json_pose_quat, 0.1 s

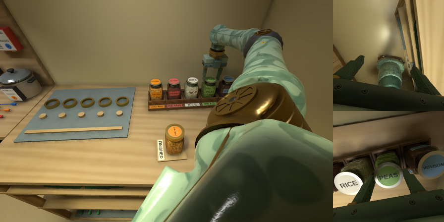R 232 -783 155, -2 1 -100, -82 -57 1, 66. L 570 149 186, -3 0 -100, 0 -100 0, 110. Base. Head -59 45. Camera 87 -70 582, 36 -61 -70, -86 -51 0
{"right": {"position": [0.232, -0.783, 0.155], "rotation": [0.002, 0.887, -0.462, -0.010], "gripper": 0.066}, "left": {"position": [0.570, 0.149, 0.186], "rotation": [0.001, -1.000, 0.000, 0.016], "gripper": 0.110}, "base": [0.000, 0.000, 0.000], "head": [-1.035, 0.779]}

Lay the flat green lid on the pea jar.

{"right": {"position": [0.232, -0.783, 0.154], "rotation": [-0.002, 0.887, -0.462, -0.007], "gripper": 0.077}}
